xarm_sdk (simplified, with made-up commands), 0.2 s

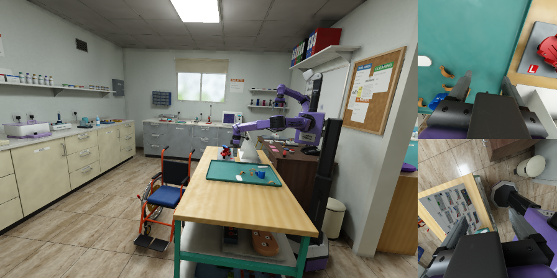R 361 -200 461, 0 0 -100, -94 -35 0, 94. L 512 410 113, 2 0 -100, 46 -89 1, 69. Base. Camera -53 1655 523, 54 -81 -22, -83 -56 5
right.set_servo_cartesian([360.8, -200.4, 460.6, -179.9, 0.2, -69.8])
right.set_gripper_position(850)
left.set_servo_cartesian([512.3, 409.7, 112.7, 179.6, -0.8, 27.5])
left.set_gripper_position(623)
base.move(0.0, 0.0, 0.0)

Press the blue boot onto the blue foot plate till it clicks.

right.set_servo_cartesian([360.5, -199.9, 461.1, -179.9, 0.1, -69.8])
left.set_servo_cartesian([437.3, 438.2, 101.6, 179.8, -0.4, -0.5])
